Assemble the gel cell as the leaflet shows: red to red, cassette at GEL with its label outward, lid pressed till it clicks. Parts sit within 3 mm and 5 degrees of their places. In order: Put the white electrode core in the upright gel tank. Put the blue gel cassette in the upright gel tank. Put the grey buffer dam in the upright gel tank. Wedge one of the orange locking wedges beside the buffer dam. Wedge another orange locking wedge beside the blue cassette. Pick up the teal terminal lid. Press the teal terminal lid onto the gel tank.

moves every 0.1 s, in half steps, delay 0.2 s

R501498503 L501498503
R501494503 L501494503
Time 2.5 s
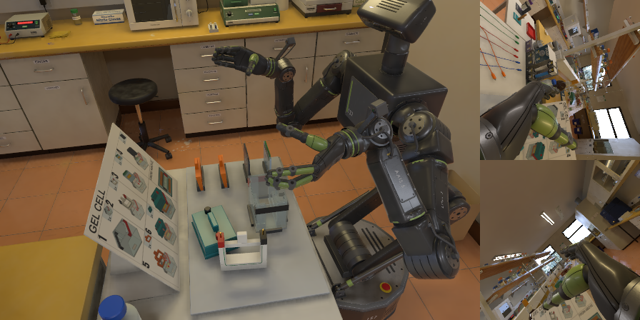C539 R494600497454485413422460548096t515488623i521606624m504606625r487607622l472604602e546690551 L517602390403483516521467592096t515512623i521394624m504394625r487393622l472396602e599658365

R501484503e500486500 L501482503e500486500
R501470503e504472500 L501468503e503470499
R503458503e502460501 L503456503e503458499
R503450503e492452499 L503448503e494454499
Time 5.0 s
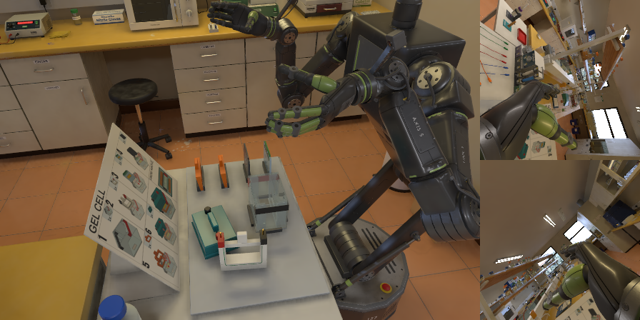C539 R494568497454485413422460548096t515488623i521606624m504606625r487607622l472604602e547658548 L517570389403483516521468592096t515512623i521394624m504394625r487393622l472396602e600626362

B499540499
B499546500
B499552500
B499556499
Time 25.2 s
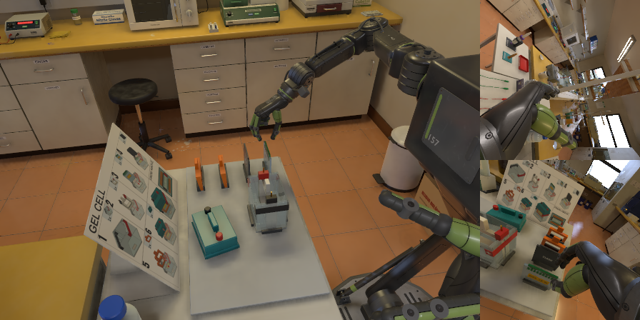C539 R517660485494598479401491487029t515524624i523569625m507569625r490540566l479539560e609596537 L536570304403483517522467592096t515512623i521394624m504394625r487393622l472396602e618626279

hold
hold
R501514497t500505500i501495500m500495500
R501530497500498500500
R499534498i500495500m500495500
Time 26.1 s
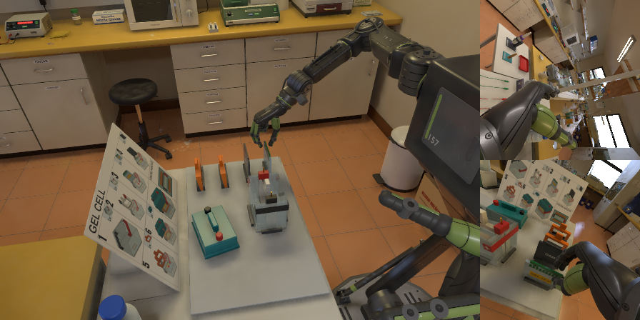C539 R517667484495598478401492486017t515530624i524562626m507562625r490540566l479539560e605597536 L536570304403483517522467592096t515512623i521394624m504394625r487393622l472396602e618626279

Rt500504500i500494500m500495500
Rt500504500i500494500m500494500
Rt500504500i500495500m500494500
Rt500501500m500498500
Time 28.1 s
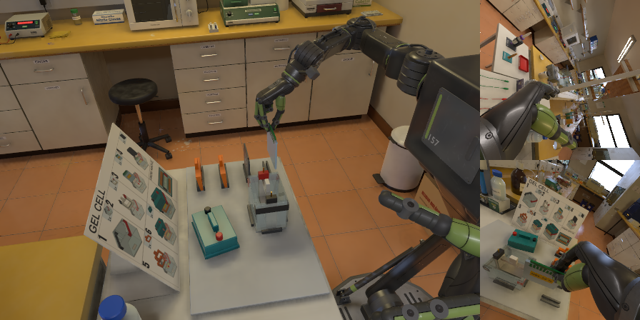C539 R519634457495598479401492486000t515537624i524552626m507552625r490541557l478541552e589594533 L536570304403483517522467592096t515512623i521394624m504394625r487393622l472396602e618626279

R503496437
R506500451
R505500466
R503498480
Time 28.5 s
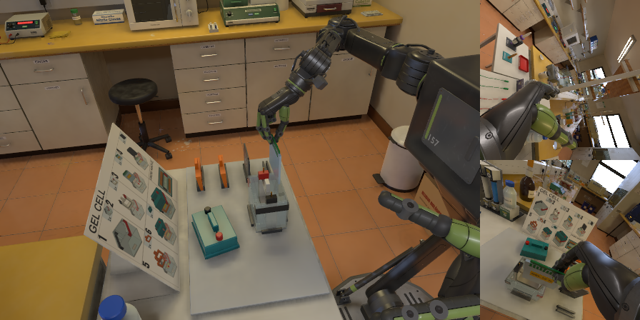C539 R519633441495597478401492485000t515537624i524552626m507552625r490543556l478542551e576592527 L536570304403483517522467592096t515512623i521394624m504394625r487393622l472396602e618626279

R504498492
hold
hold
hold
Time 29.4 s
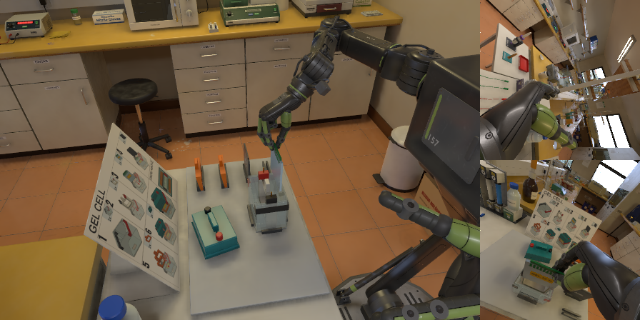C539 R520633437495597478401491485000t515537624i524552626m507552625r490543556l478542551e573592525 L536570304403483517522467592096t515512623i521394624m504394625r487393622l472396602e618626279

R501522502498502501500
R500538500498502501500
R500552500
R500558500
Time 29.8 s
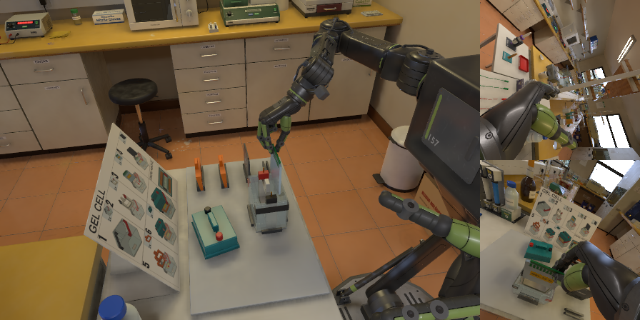C539 R519638437494597477401491488000t515537624i524552626m507552625r490543556l478542551e573594525 L536570304403483517522467592096t515512623i521394624m504394625r487393622l472396602e618626279

R500558500
R501558502
R501556502
R503544501
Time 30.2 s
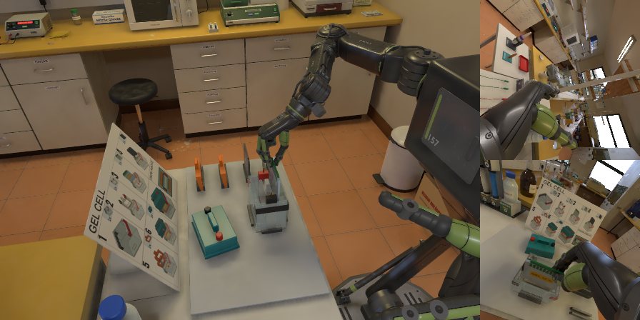C539 R519651437494597476401491488000t515537624i524552626m507552625r490543556l478542551e572598525 L536570304403483517522467592096t515512623i521394624m504394625r487393622l472396602e618626279

R503532501
R502520499
R502516499
R503508501
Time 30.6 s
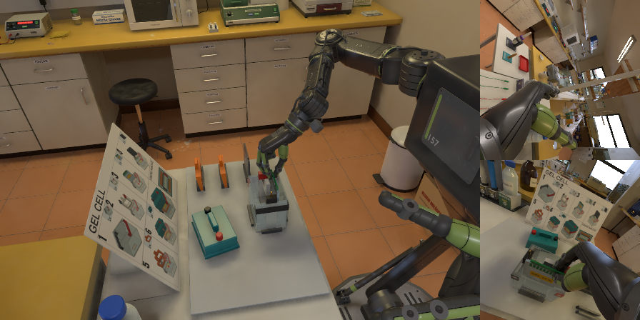C539 R519660437494597476401491488000t515537624i524552626m507552625r490543556l478542551e571601524 L536570304403483517522467592096t515512623i521394624m504394625r487393622l472396602e618626279

R503502501
hold
hold
Rt501510497i499495498m499496498
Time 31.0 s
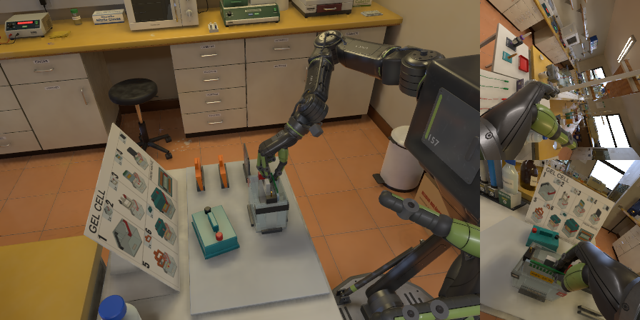C539 R519662437494597476401491488000t515537624i524552626m507552625r490543556l478542551e571602524 L536570304403483517522467592096t515512623i521394624m504394625r487393622l472396602e618626279

Rt500501500i500500501m500499500
Rt500498500i500502500m500502500
Rt500496500i500504500m500504500
Rt500493500i500512500m500510500r500499502l500500502
Rt500492500i501512500m500509500r501497503l500499504
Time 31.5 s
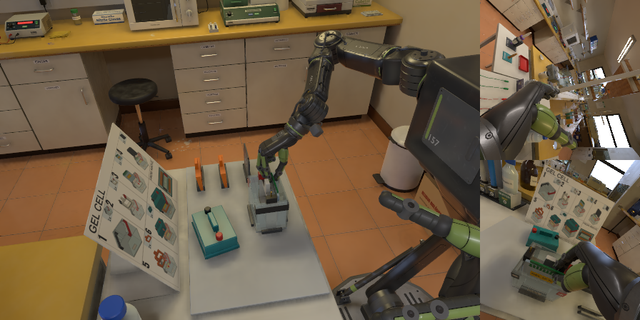C539 R519662437494597476401491488004t515534624i524553626m507554625r490543556l478542551e571602524 L536570304403483517522467592096t515512623i521394624m504394625r487393622l472396602e618626279

Rt500498500i500512499m500508500r500498506l500499503
Ri500508499m500505500r500499504l501498505
R501490502e497488497
R500476500m499502500r500500502e498482501
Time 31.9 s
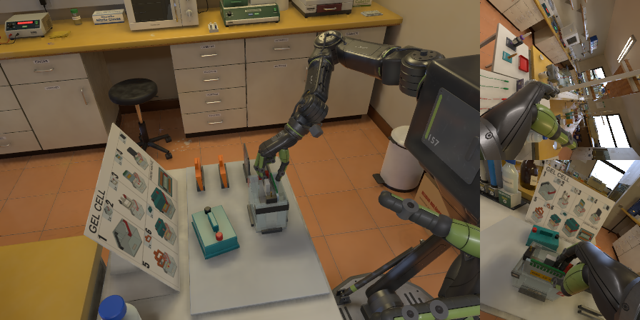C539 R519662437494597476401491488020t515529624i524566625m507564625r490540561l478540555e571602524 L536570304403483517522467592096t515512623i521394624m504394625r487393622l472396602e618626279

R502458499i500497501m499500500r500500502l500500502e503484503
R502444499i500495501m500498500r500500502
R496436512r500500502
R487434534i500497500r500500502l501500501
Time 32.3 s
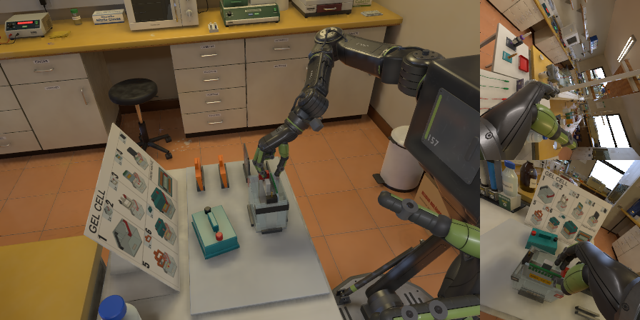C539 R519654437494597476401491488020t515530624i524566625m506565625r490540564l478539559e572598524 L536570304403483517522467592096t515512623i521394624m504394625r487393622l472396602e618626279

R479450560497500499500m500499500r500500502
R470476578
R465500589495498498500
R464516591
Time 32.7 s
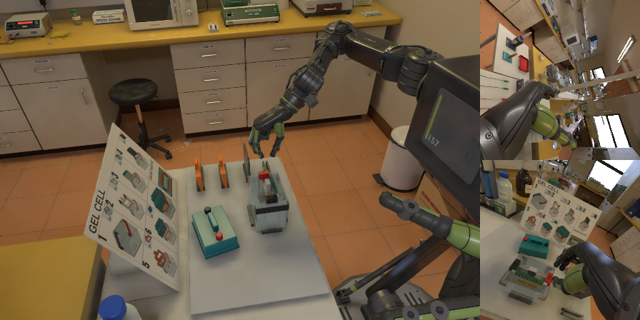C539 R514645448495597475401491488018t515530624i524563625m506563625r490540566l479539560e582595530 L536570304403483517522467592096t515512623i521394624m504394625r487393622l472396602e618626279

R464526591497500499500
R469532585497500499500
R472534576496500499500
R475534566497500499500
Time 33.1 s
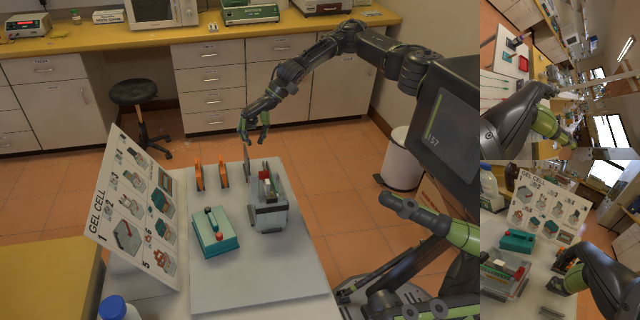C539 R506650467497596472401493488018t515530624i524563625m506563625r490540566l479539560e591596533 L536570304403483517522467592096t515512623i521394624m504394625r487393622l472396602e618626279

R479530554
R487528541
R492524526
R496518514500500500500
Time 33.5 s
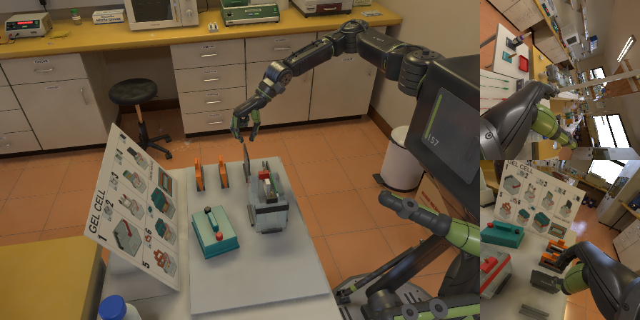C539 R501657480498596470401494488018t515530624i524563625m506563625r490540566l479539560e592597534 L536570304403483517522467592096t515512623i521394624m504394625r487393622l472396602e618626279

R499508504
R503502501
hold
hold
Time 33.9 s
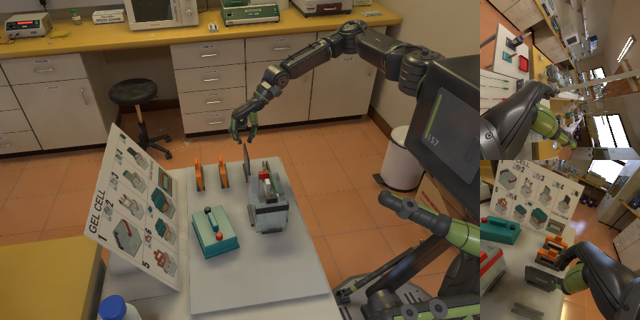C539 R500660482498595470401494487018t515530624i524563625m506563625r490540566l479539560e592597534 L536570304403483517522467592096t515512623i521394624m504394625r487393622l472396602e618626279

hold
R504512499
R506528498501498502500
R503534497
R502528499
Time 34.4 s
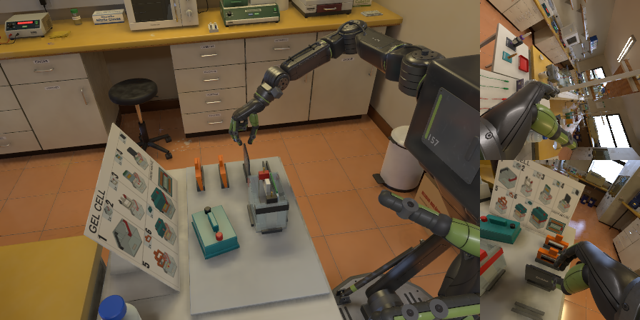C539 R500664481498596471401494487018t515530624i524563625m506563625r490540566l479539560e591597533 L536570304403483517522467592096t515512623i521394624m504394625r487393622l472396602e618626279

R502516499
hold
hold
hold
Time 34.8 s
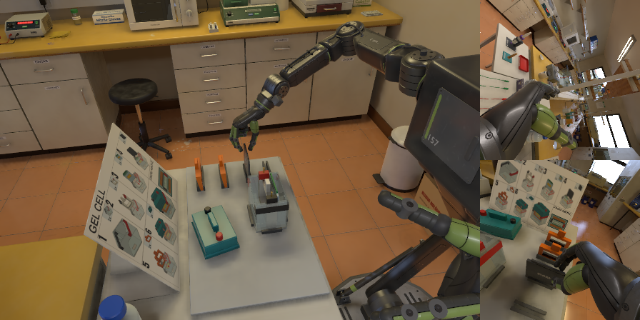C539 R500668481498596471401493487018t515530624i524563625m506563625r490540566l479539560e590598533 L536570304403483517522467592096t515512623i521394624m504394625r487393622l472396602e618626279

hold
hold
R503496501
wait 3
Rt500505500i500495500m500495500
hold
Rt500505500i500495500m500495500
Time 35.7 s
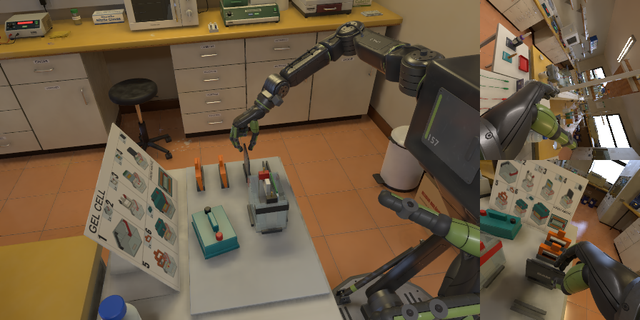C539 R500668481498596470401493487017t515530624i524563625m506563625r490540566l479539560e590598533 L536570304403483517522467592096t515512623i521394624m504394625r487393622l472396602e618626279

Rt500505500i500494500m500495500
Rt500505500i500495500m500495500
Rt500505500i500494500m500495500
Rt500502499i499498499m500499499
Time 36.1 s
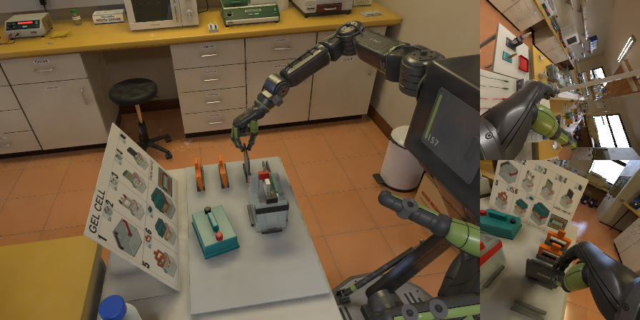C539 R500668481498596470401493487004t515537625i524556626m506556625r490540566l479539560e590598533 L536570304403483517522467592096t515512623i521394624m504394625r487393622l472396602e618626279

Rt501509497i498495498m500497498r500500499l500500499
Rt502517493i498493496m499494496r500500497l500500497
Rt503521492i498491496m499491496l501500497
R502492499r500500497
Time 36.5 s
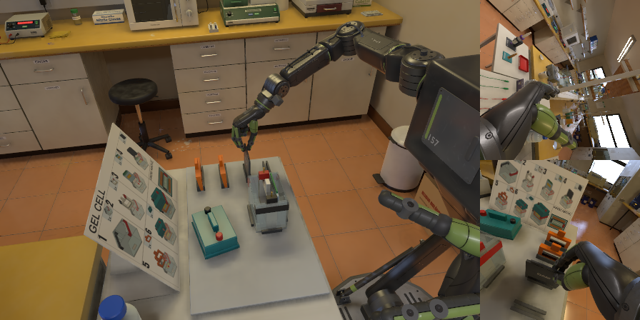C539 R500668481498596471401493487002t515538625i523554626m507555625r490540566l479539559e590598533 L536570304403483517522467592096t515512623i521394624m504394625r487393622l472396602e618626279

R502480499i498490496r500500497l501501497
R502462499m499491495
R504444499r500500497l500500498
R504426494r500501497l500500498
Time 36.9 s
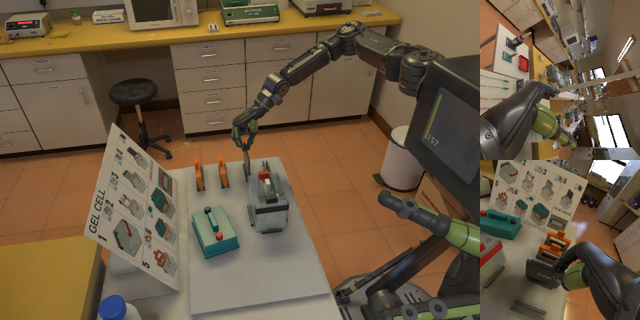C539 R500665481498596471401493487000t515539624i524554625m506554625r490540562l479540556e591597533 L536570304403483517522467592096t515512623i521394624m504394625r487393622l472396602e618626279

R505410485
R508404469
R510408450r500501498l500501498
R512422432
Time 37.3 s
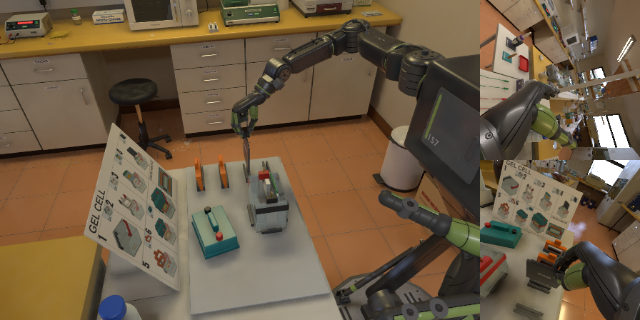C539 R501649479497596471401493487000t515539624i524554625m505554625r490541558l479540553e594596534 L536570304403483517522467592096t515512623i521394624m504394625r487393622l472396602e618626279

R515438416499498498500
R518458407t502519492i497490496m500492496r499501499l500501499e457488486 Le502500499
R520474402e451484481
R519486404
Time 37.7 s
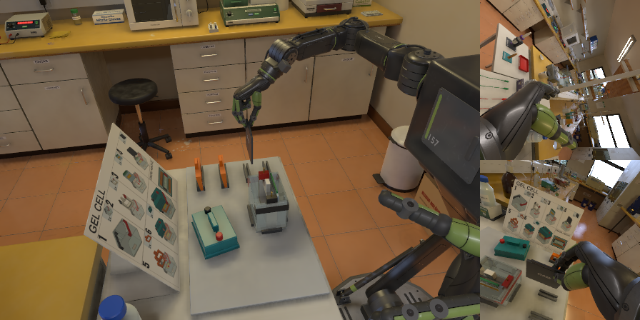C539 R504634464498596471401494486000t515539624i524554625m505554625r490542557l478541552e586594532 L536570304403483517522467592096t515512623i521394624m504394625r487393622l472396602e618626279

R518498413
R516504426498498501500
R513506440
R511504458
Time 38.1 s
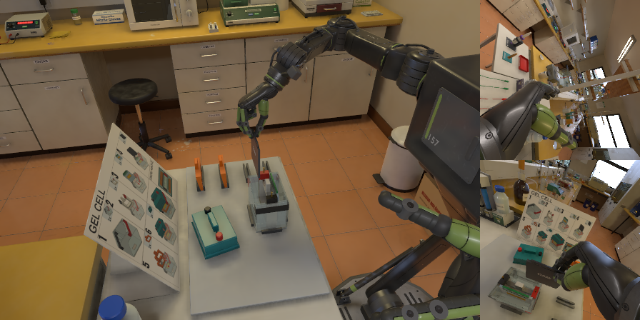C539 R508632444498596471401494486000t515539624i524554625m506554625r490542556l478542551e575592526 L536570304403483517522467592096t515512623i521394624m504394625r487393622l472396602e618626279

R507502472
R505502485
hold
hold
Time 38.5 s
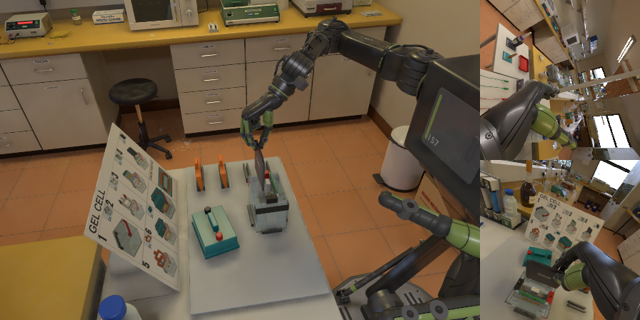C539 R509633436498595470401493485000t515539624i524554625m506554625r490542556l478542551e570592523 L536570304403483517522467592096t515512623i521394624m504394625r487393622l472396602e619626279

hold
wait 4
R500506500499502498500
R500514500499504496500
R500522500
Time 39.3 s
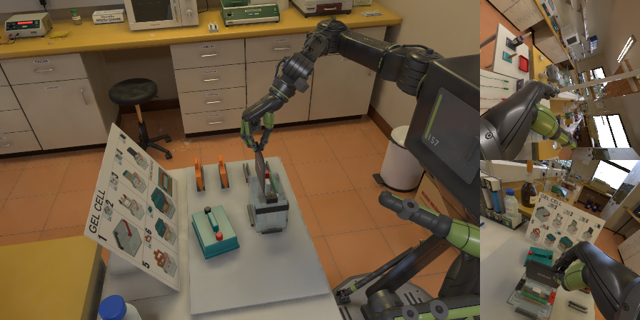C539 R509633436498595470401493486000t515539624i524554625m506554625r490542556l478542551e570593523 L536570304403483517522467592096t515512623i521394624m504394625r487393622l472396602e619626279

R502528499
R503540501498500501500
R504552501
R504558501e498510501
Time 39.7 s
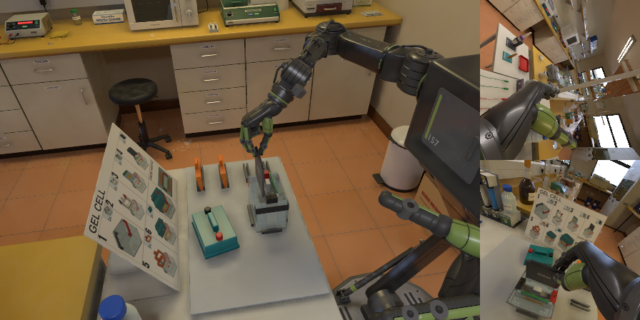C539 R509639435499595470401495487000t515539624i524554625m506554625r490542556l478542551e570595523 L536570304403483517522467592096t515512623i521394624m504394625r487393622l472396602e619626279

R504558501
R504554501
R507552502
R504540501
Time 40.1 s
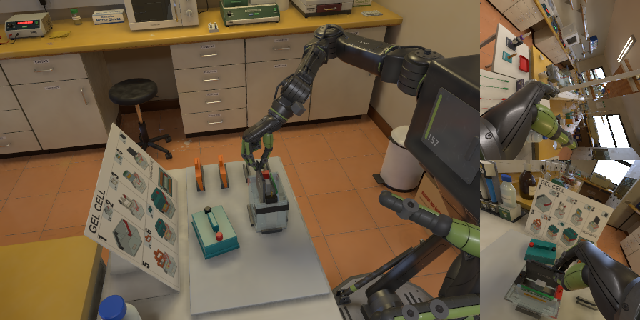C539 R509652435499595469401495487000t515539624i524554625m506554625r490542556l478542551e569598523 L536570304403483517522467592096t515512623i521394624m504394625r487393622l472396602e618626279

R503528501
R503520501
R503516501
R501508502
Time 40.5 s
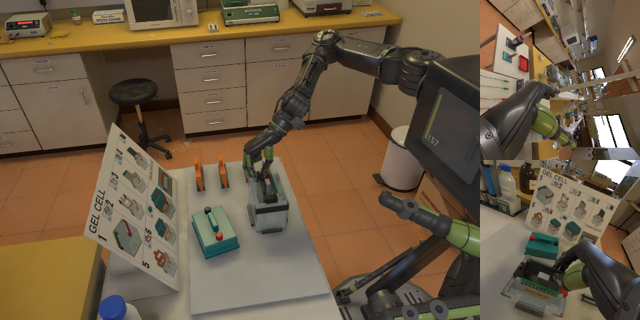C539 R510661435499595469401495487000t515539624i524554625m506554625r490542556l478542551e569601522 L536570304403483517522467592096t515512623i521394624m504394625r487393622l472396602e618626279

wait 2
R503502501t501510497i499495498m500496498
Rt499500500i500499500m500499500
R503502501501500497500t500498500i500502500m500502500
Rt500496500i500504500m500504500
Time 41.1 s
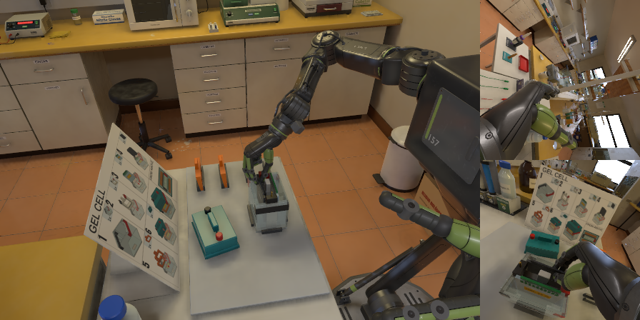C539 R510662435499595469401494487001t515538624i524554625m506555625r490542556l478542551e569601522 L536570304403483517522467592096t515512623i521394624m504394625r487393622l472396602e618626279

Rt500494500i501510500m500508500r500499502l500499501
Rt500493500i500508500r501497503l501498505
Rt500496500i499505500r500499506l500499503
Ri499501500r500499504l501498504
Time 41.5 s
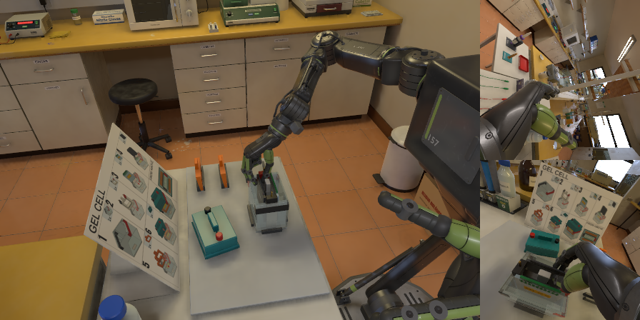C539 R510663435500595469401496487015t514532624i525562625m506561625r490541558l478541553e568601522 L536570304403483517522467592096t515512623i521394624m504394625r487393622l472396602e618626279

R501488502r500500503l501498503
R501474502r500500502
R502458499r500500502l500500502
R502442499r500500502
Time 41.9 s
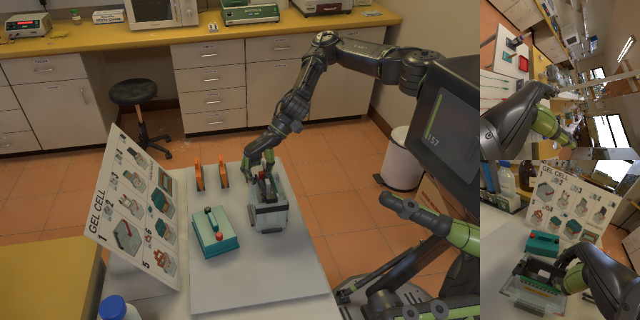C539 R510661436500595469401496487018t515530624i524563625m506563625r490540563l479538557e569600522 L536570304403483517522467592096t515512623i521394624m504394625r487393622l472396602e618626279

R493436511r500500502l500500501
R477436531r500500502l500500502
R459452553
R446480570
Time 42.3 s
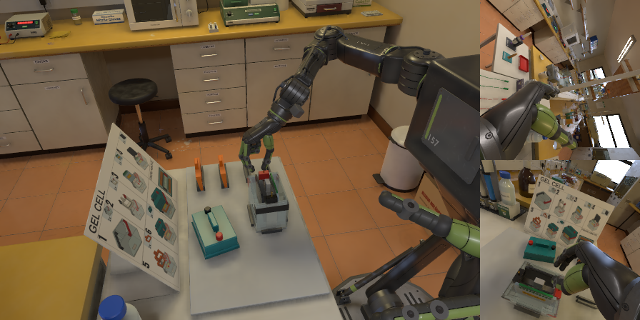C539 R508648438500595469401496487018t515530624i524563625m506563625r490540565l478538559e571597524 L536570304403483517522467592096t515512623i521394624m504394625r487393622l472396602e618626279

R442506576499502503500e517496511
R443522578e510498509
R446530574
R449538571
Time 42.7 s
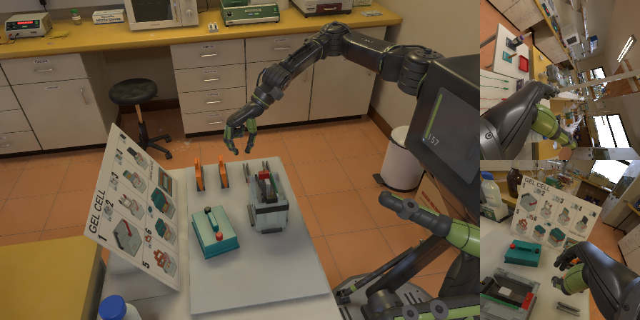C539 R495648454499595469401495488018t515530624i524563625m506563625r490540566l478539560e575595526 L536570304403483517522467592096t515512623i521394624m504394625r487393622l472396602e619626279

R452542563
R458542555
R468540543
R479536531
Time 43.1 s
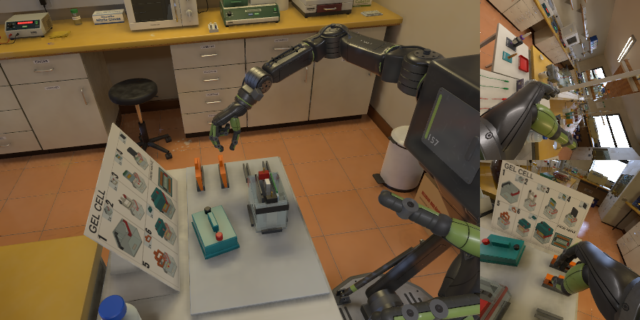C539 R484657468499595469401495488018t515530624i524563625m506563625r490540566l478539560e573598525 L536570304403483517522467592096t515512623i521394624m504394625r487393622l472396602e618626279

R488528519
R495520510
R501510502
R502502499
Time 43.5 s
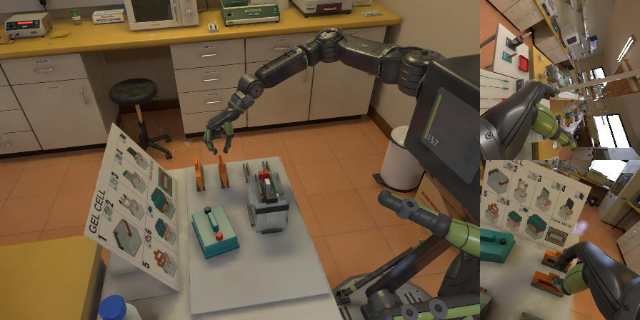C539 R480664473499595469401495488018t514530624i524563625m506563625r490540566l478539560e572600524 L536570304403483517522467592096t515512623i521394624m504394625r487393622l472396602e619626279

hold
R502498499
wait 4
R501496497
hold
hold
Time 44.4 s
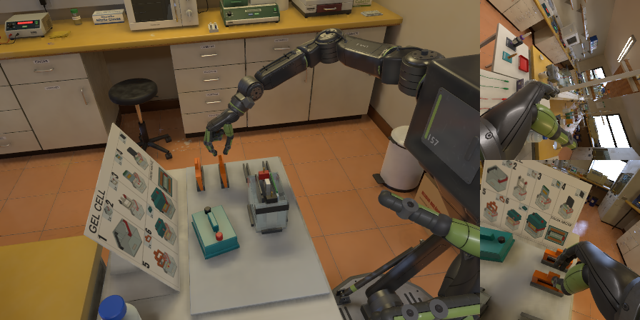C539 R480665472499595469401495488018t514530624i524563625m506563625r490540566l478539560e571600524 L536570304403483517522467592096t515512623i521394624m504394625r487393622l472396602e619626279

hold
R504500501502502506500t501497500i500503500m500503500
R506504498504502511500
R508510497503500514500
R508516497502500512500t500499500
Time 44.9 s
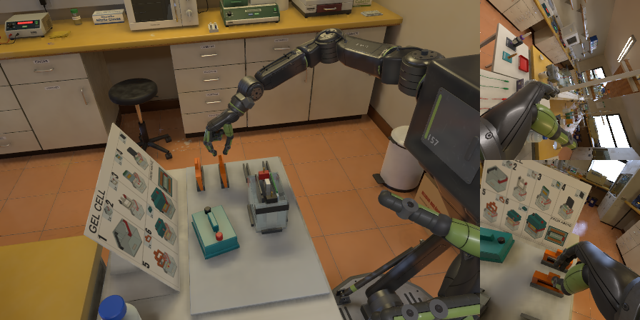C539 R480665473496595470401492489020t515529624i524565625m506564625r490540566l478539560e572600525 L536570304403483517522467592096t515512623i521394624m504394625r487393622l472396602e619626279

R506524498
R504524499
R502514499
hold
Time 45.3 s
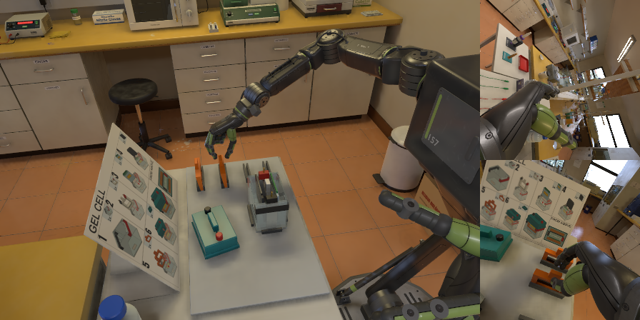C539 R480670472490595471402486488024t515527624i524566625m506566625r490540566l478539560e573602525 L536570304403483517522467592096t515512623i521394624m504394625r487393622l472396602e619626279

hold
hold
Rt500505500i500495500m500495500
hold
Rt500505500i500495500
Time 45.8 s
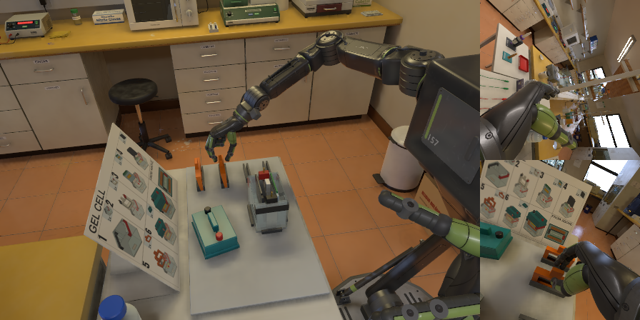C539 R480671472490595471402486489022t515528624i524565626m506565625r490540566l478539560e573602525 L536570304403483517522467592096t515512623i521394624m504394625r487393622l472396602e618626279

Rt500504500i500494500m500495500
Rt500504500i500495500
Rt500504500i500494500m500495500
Rt500504500i500494500m500495500
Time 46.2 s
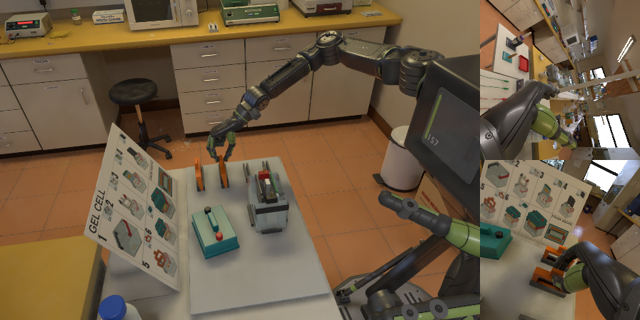C539 R480671472490595471402486489009t515534624i524558626m506559625r490540566l478539560e573602525 L536570304403483517522467592096t515512623i521394624m504394625r487393622l472396602e618626279

Rt500501499i500498499m500499499
Rt501510497i499495498m500497498r500500499l501501499
Rt502519493i498492496m499494496r500500497l501500497
Rt502524490i497490495m499491495l501501497
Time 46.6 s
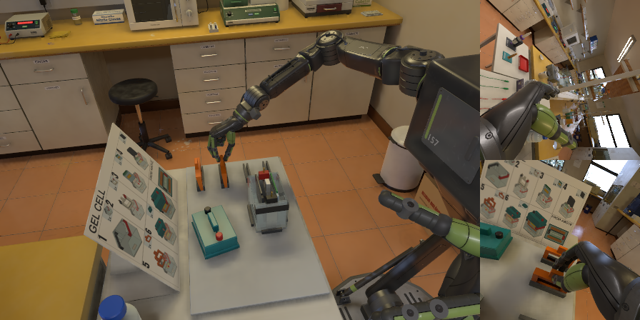C539 R480671472490595471402486489007t515534624i524556626m506557625r490540566l478539560e573602525 L536570304403483517522467592096t515512623i521394624m504394625r487393622l472396602e619626279

Rt502522491i497489495r500500497
R502490499i497488495m500490495r500500497l501500497
R502480499l500500498
R502462499r500500497l500500498
